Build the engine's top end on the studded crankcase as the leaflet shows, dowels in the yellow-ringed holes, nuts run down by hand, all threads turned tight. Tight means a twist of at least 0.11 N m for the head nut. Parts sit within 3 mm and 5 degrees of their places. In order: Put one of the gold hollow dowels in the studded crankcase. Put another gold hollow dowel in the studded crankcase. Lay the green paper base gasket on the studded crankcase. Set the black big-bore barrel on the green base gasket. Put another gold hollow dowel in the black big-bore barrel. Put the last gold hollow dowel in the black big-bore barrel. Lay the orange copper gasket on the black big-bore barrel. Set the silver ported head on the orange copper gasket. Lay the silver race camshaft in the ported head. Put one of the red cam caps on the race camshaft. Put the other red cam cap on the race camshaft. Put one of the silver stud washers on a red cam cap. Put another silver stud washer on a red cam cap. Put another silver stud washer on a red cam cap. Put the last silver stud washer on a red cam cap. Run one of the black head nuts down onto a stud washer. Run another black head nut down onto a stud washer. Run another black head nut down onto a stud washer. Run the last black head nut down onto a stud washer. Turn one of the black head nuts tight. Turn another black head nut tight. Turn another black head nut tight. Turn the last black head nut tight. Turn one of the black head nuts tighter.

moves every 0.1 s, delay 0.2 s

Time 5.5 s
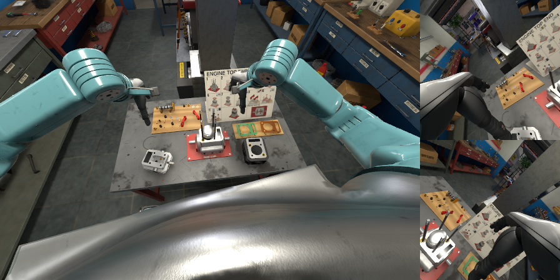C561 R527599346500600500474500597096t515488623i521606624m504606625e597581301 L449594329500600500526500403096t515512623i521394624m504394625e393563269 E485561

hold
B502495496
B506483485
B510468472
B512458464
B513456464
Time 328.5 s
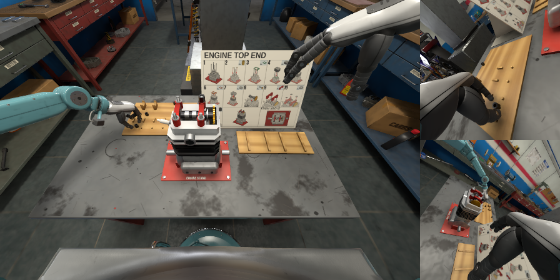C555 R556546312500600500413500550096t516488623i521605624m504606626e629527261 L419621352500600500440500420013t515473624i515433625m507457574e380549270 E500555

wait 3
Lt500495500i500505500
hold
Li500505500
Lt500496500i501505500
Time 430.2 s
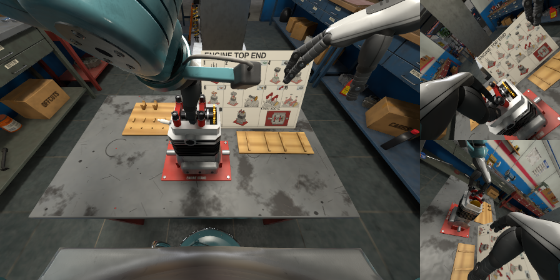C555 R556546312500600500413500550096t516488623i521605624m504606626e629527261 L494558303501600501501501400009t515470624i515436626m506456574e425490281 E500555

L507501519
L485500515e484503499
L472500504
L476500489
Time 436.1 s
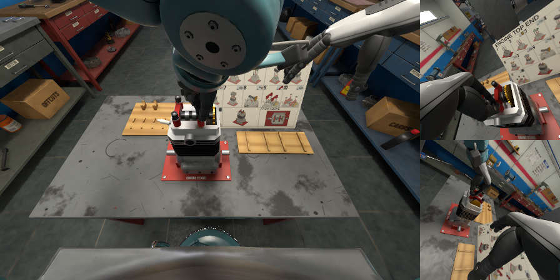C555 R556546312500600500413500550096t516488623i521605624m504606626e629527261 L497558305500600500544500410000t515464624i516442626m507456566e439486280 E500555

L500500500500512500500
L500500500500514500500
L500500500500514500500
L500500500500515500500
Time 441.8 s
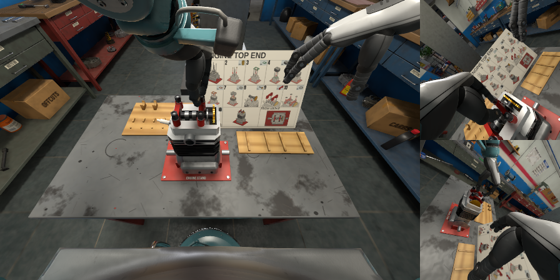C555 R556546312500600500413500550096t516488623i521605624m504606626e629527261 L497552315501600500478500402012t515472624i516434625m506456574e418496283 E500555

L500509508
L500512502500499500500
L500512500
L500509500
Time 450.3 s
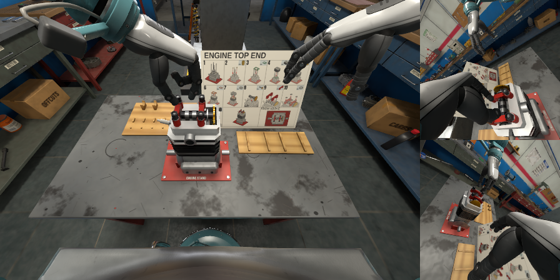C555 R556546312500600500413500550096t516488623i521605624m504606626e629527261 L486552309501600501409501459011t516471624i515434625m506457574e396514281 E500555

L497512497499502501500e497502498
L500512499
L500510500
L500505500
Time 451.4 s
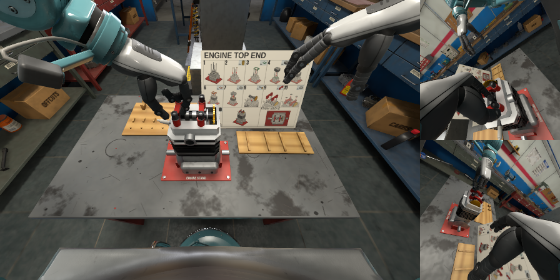C555 R556546312500600500413500550096t516488623i521605624m504606626e629527261 L483558305500600500406500466011t516471624i515434625m506457574e391518278 E500555

Lt499496500i500505500
Li500505500
Lt499496500i500505500
Lt501491497i502510496m500500499
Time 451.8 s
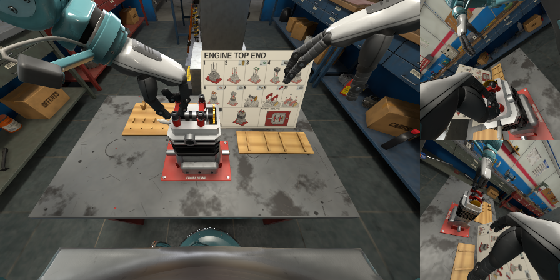C555 R556546312500600500413500550096t516488623i521605624m504606626e629527261 L483558305500600500406500466004t516468624i516440626m506457574e391518278 E500555

Lt502478491i504522489m500500497
Lt505467483i507533481
Lm500500497
L500500499m500500497
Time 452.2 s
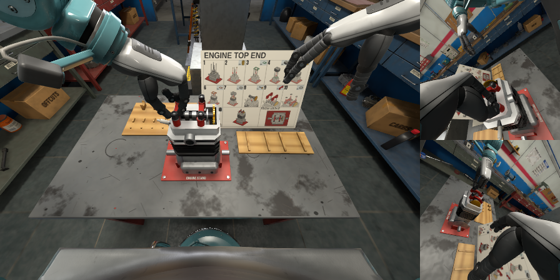C555 R556546312500600500413500550096t516488623i521605624m504606626e629527261 L483558305500600501406500466001t516465624i520442625m506456572e391518278 E500555

Lm500500497
Lt505468485m500500497
hold
Li506532483m500500497
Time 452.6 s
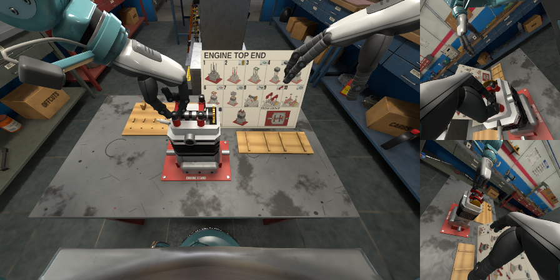C555 R556546312500600500413500550096t516488623i521605624m504606626e629527261 L483558305500600500406500466000t515465623i516443625m506456568e391518278 E500555

hold
hold
L500500501500506500500t505468484m500500497
L500500501500512500500
L500500501500514500500
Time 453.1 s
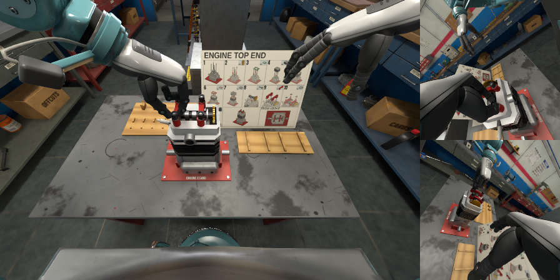C555 R556546312500600500413500550096t516488623i521605624m504606626e629527261 L483558305500600500406500467000t515465624i516443625m506456565e390518278 E500555

L500500500500514500500m500499499
L500500500500514500500
L500500500500514500500
L500500500500514500500
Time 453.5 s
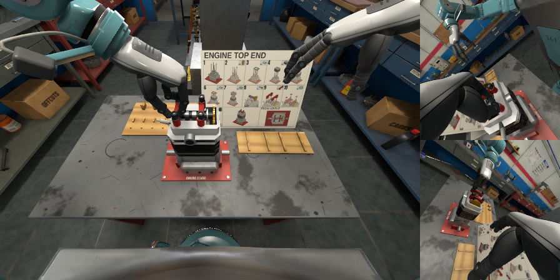C555 R556546312500600500413500550096t516488623i521605624m504606626e629527261 L483558305500600500401500489001t518465623i516442625m506455563e392522281 E500555

L500500500500514500500
L501500499500514500500e506502506
L501500499500513501500t499469485
L500500499500509501500
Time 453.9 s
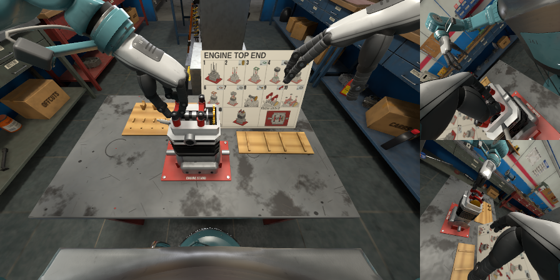C555 R556546312500600500413500550096t516488623i521605624m504606626e629527261 L483558305501600501400501507001t521465623i516442625m506455563e393524283 E500555

hold
Lt496469485i507533482
hold
hold
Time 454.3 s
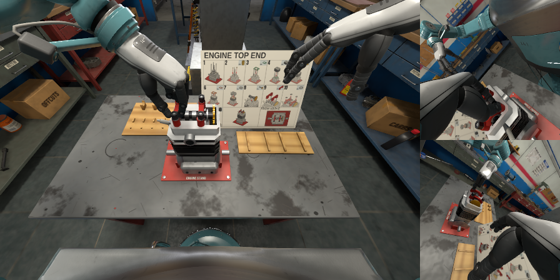C555 R556546312500600500413500550096t516488623i521605624m504606626e629527261 L483558305501600501402500517001t521465623i516442625m506455563e395524285 E500555

L500500498499504500500
L500500498499509500500t495469485
L500500498500511500500
L500500498500511501500
L500500499500507501500
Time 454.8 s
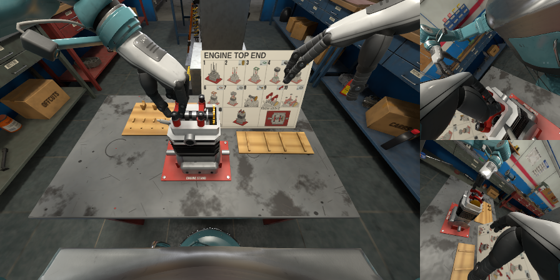C555 R556546312500600500413500550096t516488623i521605624m504606626e629527261 L483558305501600500403501525001t521465623i516442625m506455563e396525286 E500555

hold
Lt495471486
Lt499473486i506527484
Lt498482490i506528483
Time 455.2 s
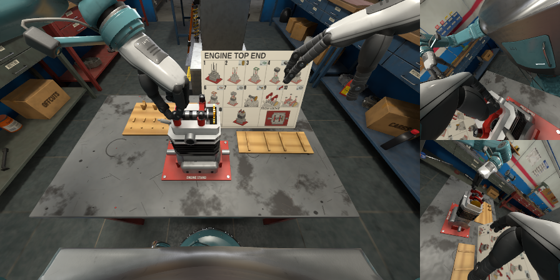C555 R556546312500600500413500550096t516488623i521605624m504606626e629527262 L483558304500600499406501534000t522452619i517448624m506455563e398526288 E500555

Lt497482490
L498499507i506528484
L497494506t497482490
L497489506
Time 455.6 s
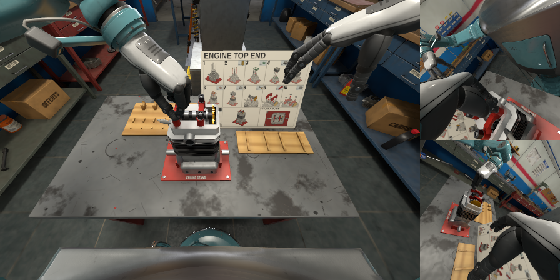C555 R556546312500600500413500550096t516488623i521605624m504606626e629527262 L483558304500600499406500534000t523450619i517449623m506455563e398526288 E500555

L497487506t496482490i506529483
L498489503i506526485
L500492500t490510505i499494503m500501512
Lt489507505i499496503
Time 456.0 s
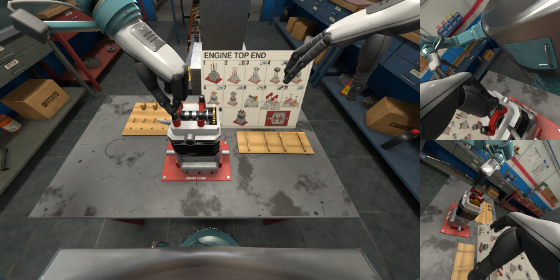C555 R556546312500600500413500550096t516488623i521605624m504606626e629527261 L483553305500600500406500533000t526451619i518453622m506455563e399524287 E500555

hold
Lt492503502i500503499m500500503
Lt494502499i501503498
Lt497506499i500496499
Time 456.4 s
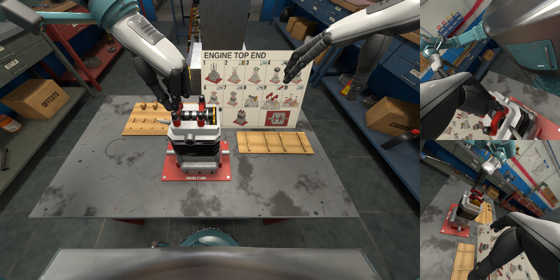C555 R556546312500600500413500550096t516488623i521605624m504606626e629527261 L483553305500600500406500533000t519458624i516447626m506456574e399524288 E500555

Lt497512500i499490500
Lt497512501i498489500
hold
Li499496500
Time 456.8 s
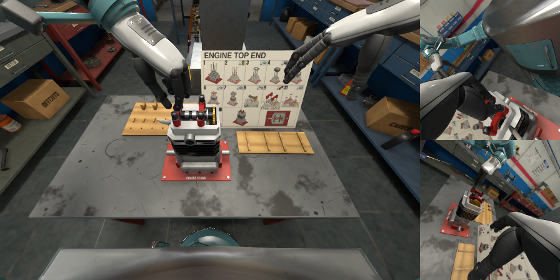C555 R556546312500600500413500550096t516488623i521605624m504606626e629527261 L483553305500600500406500533004t516467624i516439625m506457574e399524288 E500555

Li500498500
hold
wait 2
L500506500
L500511499
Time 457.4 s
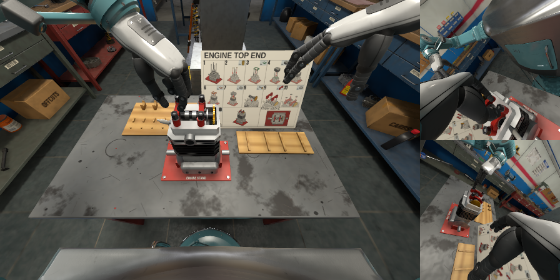C555 R556546312500600500413500550096t516488623i521605624m504606626e629527261 L483553305500600500406500533010t515471625i515435625m507457574e399524288 E500555

L500513499
L499512500
L499508500499500500500
hold
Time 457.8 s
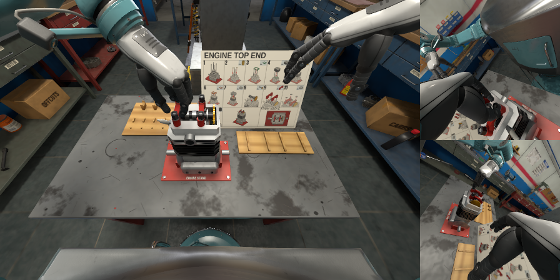C555 R556546312500600500413500550096t516488623i521605624m504606626e629527261 L483558305500600500406500533010t515471625i515435625m507457574e398526288 E500555

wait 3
Lt500499500i500501500
L499500500500497500500
L499500500500481500500
L499500501500465501500e481486481
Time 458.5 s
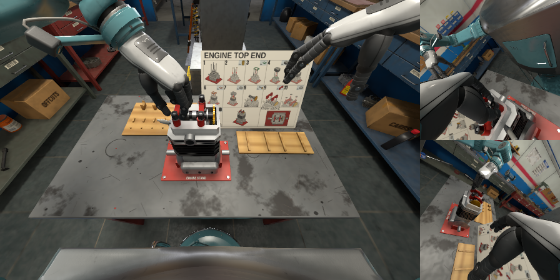C555 R556546312500600500413500550096t516488623i521605624m504606626e629527261 L483558305500600499405500533009t515471625i515436625m507457574e398527287 E500555

L499499500500457500500
L500499500501455500500
L500500500500455500500
L499500500500455499500
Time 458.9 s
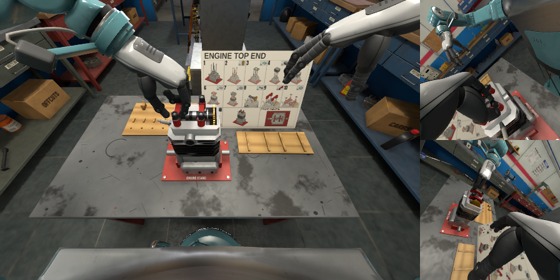C555 R556546312500600500413500550096t516488623i521605624m504606626e629527261 L482559305499600499401499490009t515470625i515436625m507457574e392522281 E500555

L499500499500455499500e508473493
L500499499500455500500
L500499500500455500500
L500500500500458499500
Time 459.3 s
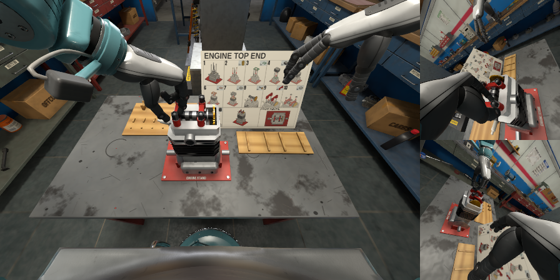C555 R556546312500600500413500550096t516488623i521605624m504606626e629527261 L482558305500600500434500425009t515470625i515436625m507457574e394509277 E500555

L500500500501474499500e522480503
L500500500501490500500
hold
L500500500
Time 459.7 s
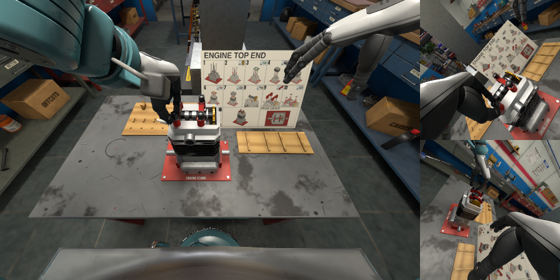C555 R556546312500600500413500550096t516488623i521605624m504606626e629527261 L482558305501600500476501403009t515470625i515436625m507457574e402501278 E500555

hold
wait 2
L501500500
L503500500499500500500
hold
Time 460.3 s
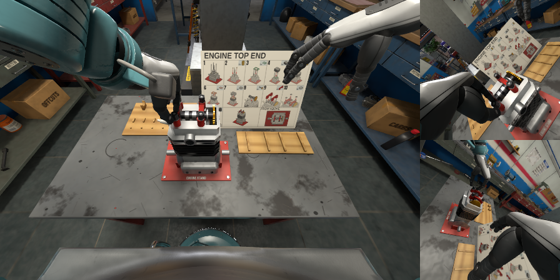C555 R556546312500600500413500550096t516488623i521605624m504606626e629527261 L482558305501600501478501403009t515470625i515436625m507457574e403501278 E500555

hold
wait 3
Lt500494500i500504500
hold
Lt500494500i500505500
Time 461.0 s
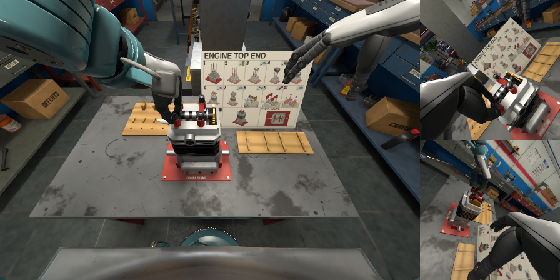C555 R556546312500600500413500550096t516488623i521605624m504606626e629527261 L483558305501600500478500403009t515470625i515436625m507457574e403501279 E500555

Li500505500
Lt501493498i501506498
Lt502480492i503519492m500500497
Lt504468485i506529485
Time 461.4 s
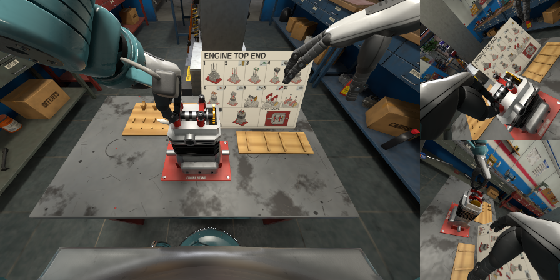C555 R556546312500600500413500550096t516488623i521605624m504606626e629527261 L483558305501600500478500403002t515466625i515440626m507457574e403501279 E500555

Lt505465482i507532483m500500497
Lm500500497
Lt504466483m500500497
Li507532483m500500497
Lm500500497
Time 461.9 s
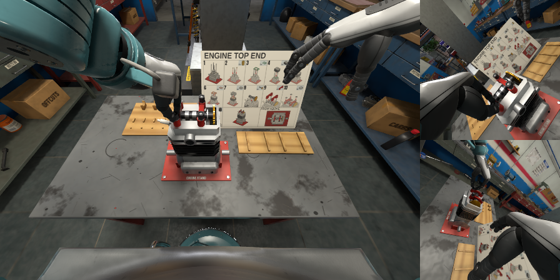C555 R556546312500600500413500550096t516488623i521605624m504606626e629527261 L482559305500600500478500403000t515463624i516441625m507457571e403501279 E500555

hold
Lm500500497
hold
L500500501500503500500m500500497
L500500501500509500500
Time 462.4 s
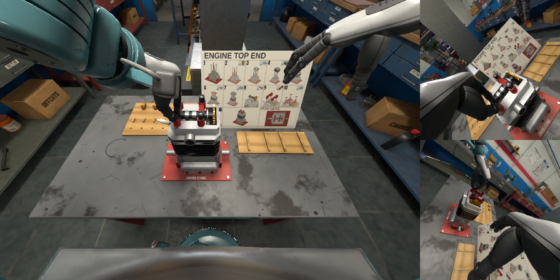C555 R556546312500600500413500550096t516488623i521605624m504606626e629527261 L483559305501600500478500403000t515464624i516441625m507456566e403501279 E500555

L500499501500512500500
L500499501500513500500m500499498
L501500500500513500500
L501500500500514500500
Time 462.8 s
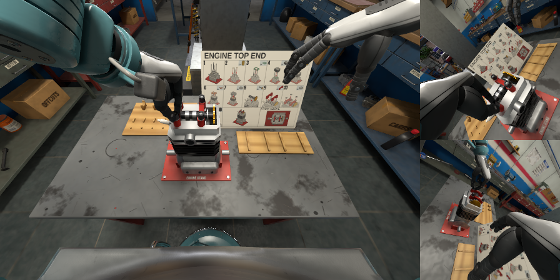C555 R556546312500600500413500550096t516488623i521605624m504606626e629527261 L482558305500600500465500406000t517464624i516442625m507456564e401503278 E500555

L501500500500511500500
hold
hold
hold
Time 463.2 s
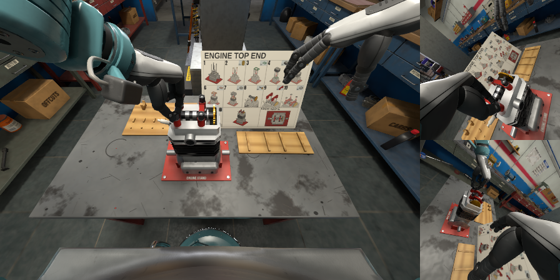C555 R556546312500600500413500550096t516488623i521605624m504606626e629527261 L482559305500600500451500413000t519464624i516442625m507455563e397507278 E500555

L501499500500507500500t499466483
L502499500500513500500
L502500500500516499500
L502500500500516499500
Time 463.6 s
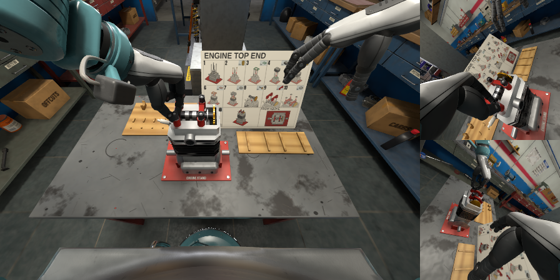C555 R556546312500600500413500550096t516488623i521605624m504606626e629527261 L482558305500600500443500418000t519464624i516442625m507455563e395509277 E500555

L502500500499516500500
L502499500500516500500t496466482i507532482
L502499499500516499500e495506498
L503500499500515499500
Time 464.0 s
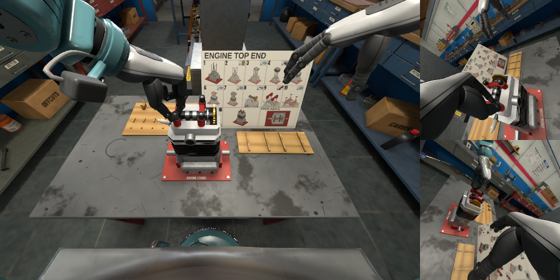C555 R556546312500600500413500550096t516488623i521605624m504606626e629527261 L482558305500600500426500433000t522464624i516442625m507455563e392513277 E500555

L503499499500510500500t494467483i507533482
hold
hold
Lt493466483
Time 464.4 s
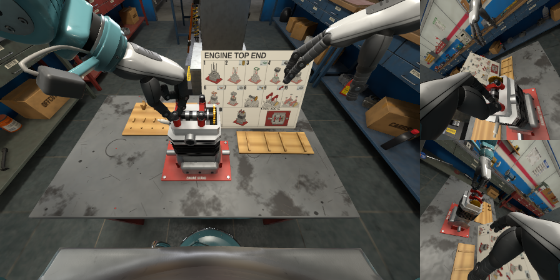C555 R556546312500600500413500550096t516488623i521605624m504606626e629527261 L482558305500600500417500444000t522463624i516442625m507455563e391514277 E500555

hold
Lt500473485i505526485
Lt499477487
L495495504t493507504i499493502m499501512
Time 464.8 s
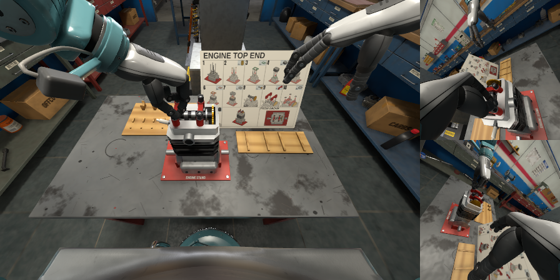C555 R556546312500600500413500550096t516488623i521605624m504606626e629527261 L484558304501600500417500444000t522451620i517448623m507455562e391514277 E500555

L495491503
L496488501t492508504i499497501
L499488499499500500500t494503501i501506498m500500502
L501492499t498502501i500501500m500500501
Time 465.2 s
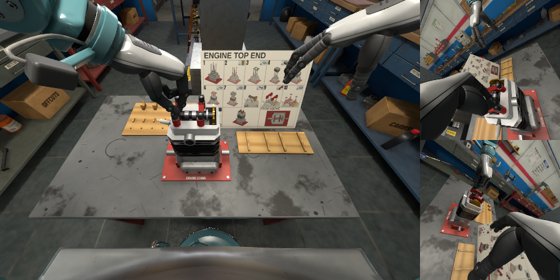C555 R556546312500600500413500550096t516488623i521605624m504606626e629527261 L483555305500600500417501444000t517456623i516441625m506457574e392513276 E500555

Lt499500501i500502501
hold
Li501504500
Li501506500
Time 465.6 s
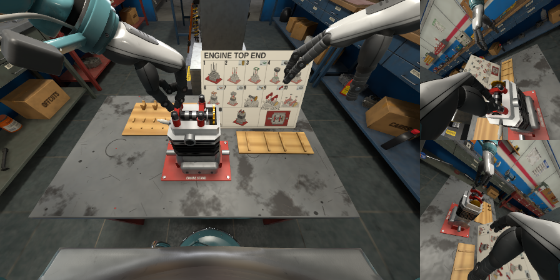C555 R556546312500600500413500550096t516488623i521605624m504606626e629527261 L483553305500600500417500444000t515457625i516444626m506457574e392513276 E500555

L500500500t500501500i500503500
L499500500t500507500i499497500
Lt500512500i499490500
Lt500512499i498486500
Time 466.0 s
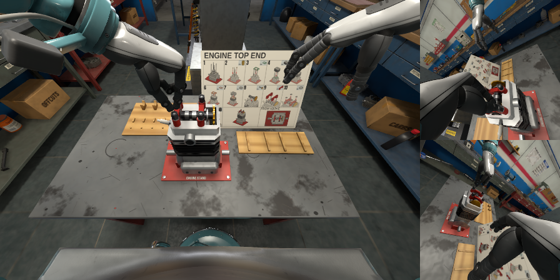C555 R556546312500600500413500550096t516488623i521605624m504606626e629527261 L483553305500600500417500444000t515459625i516446626m506457574e392513276 E500555

Li499492499
hold
hold
hold
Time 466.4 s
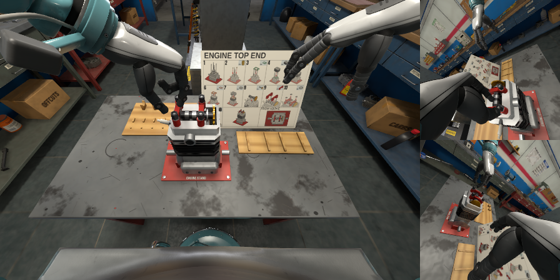C555 R556546312500600500413500550096t516488623i521605624m504606626e629527261 L483553305500600500417500444010t515471624i515436625m506457575e391513276 E500555

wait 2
L500505500
L500511500501500500500
L499513501
L499512500500500501500
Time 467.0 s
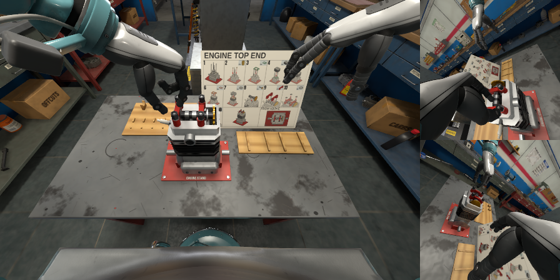C555 R556546312500600500413500550096t516488623i521605624m504606626e629527261 L483553305500600500417500444010t515471624i515436625m506457575e391513276 E500555

L500508500
hold
hold
hold
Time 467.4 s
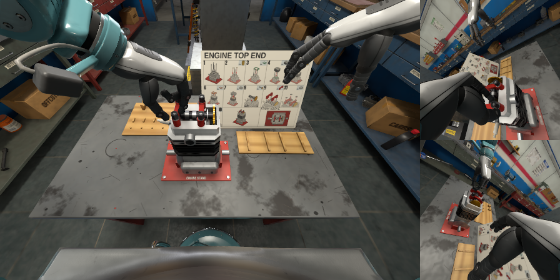C555 R556546312500600500413500550096t516488623i521605624m504606626e629527261 L482558305499600500417500444010t515471624i515436625m506457575e391515277 E500555

hold
Lt500498500i500501500
L500500499500497500500t501491498i501508498m500500498
L500500499500484500500t500497500i500502500m500500499
L500500499500469500500t501491498i501509498m500500498
L500500500500462500500t500504501i500497501m500500501e518474501
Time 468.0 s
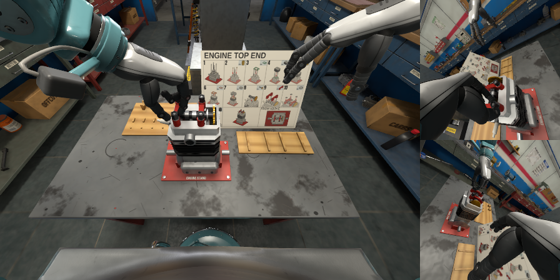C555 R556546312500600500413500550096t516488623i521605624m504606626e629527261 L482558305499600500423500436004t515467623i516439625m506457573e392513277 E500555

L500500500501464500500
L499499500501477500500t499506502i499495501
Lt500502501i500498501
Li499500500
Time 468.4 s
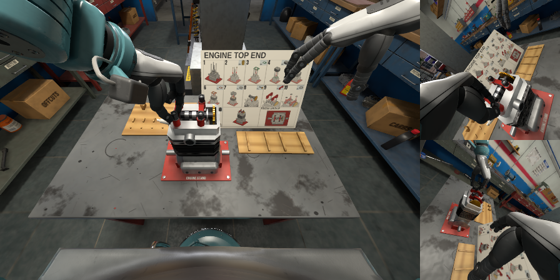C555 R556546312500600500413500550096t516488623i521605624m504606626e629527261 L482558305499600501459500409008t515470624i516437625m506457574e398505278 E500555

Li500501500
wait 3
L501501500
L502501500
hold
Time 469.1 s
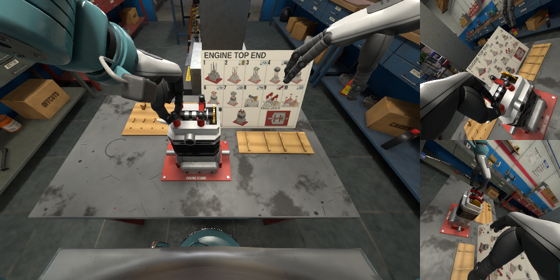C555 R556546312500600500413500550096t516488623i521605624m504606626e629527261 L482558305499600501462500408009t515471625i515436626m506456574e399504278 E500555

hold
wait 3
Lt500494500i501506500
hold
Lt500494500i501507500
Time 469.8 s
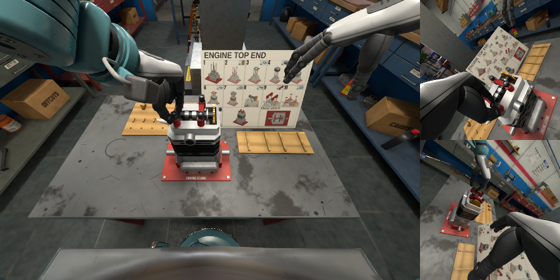C555 R556546312500600500413500550096t516488623i521605624m504606626e629527261 L483558305499600501461500408009t515471625i515436626m506456574e400504278 E500555

Lt500496499i500502499
Lt501486495i502514495m500500499
Lt503474489i505526488m500500497
Lt504465482i507535481
Lm500500497
Lm500500497
